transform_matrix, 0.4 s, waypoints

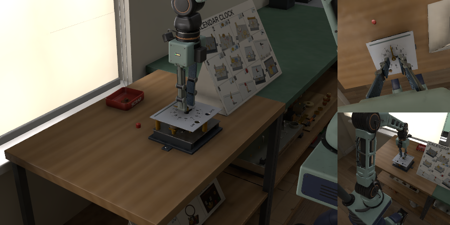R 477 42 110, 0 0 -100, 1 -100 0, 30. Base. Camera -144 1004 671, 51 -72 -46, -82 -58 0
matrix: 1.000 0.014 0.004 0.477 0.014 -1.000 -0.001 0.042 0.004 0.001 -1.000 0.110; gripper: 0.030
base: 0.000 0.000 0.000

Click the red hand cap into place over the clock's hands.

matrix: 1.000 0.014 0.004 0.508 0.014 -1.000 0.000 0.052 0.004 0.000 -1.000 0.138
